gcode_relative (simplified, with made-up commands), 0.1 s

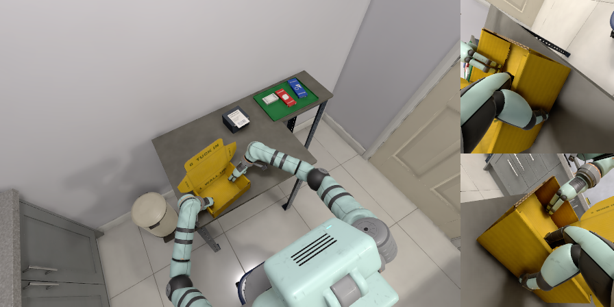R 580 -70 826, 14 8 -99, -14 99 6, 39, tips 13 15 105, 18 66 105, 4 68 105. L 531 135 820, 26 22 -94, -7 97 21, 3, tips 12 -32 104, 15 -49 104, 3 -47 104. Base. Camera 132 133 1852, 49 -20 -85, -48 -88 -7

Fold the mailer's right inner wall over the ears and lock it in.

T1 G91 G1 X1.4 Y-0.9 Z-1.6 A-0.6 B0.0 C0.0 S26.5
T1 M100 (thumb) 0.0 1.8 -0.5
T1 M100 (index) 0.0 -1.6 0.0
T2 G91 G1 X0.0 Y0.0 Z0.0 A0.0 B0.0 C0.0 S0.0
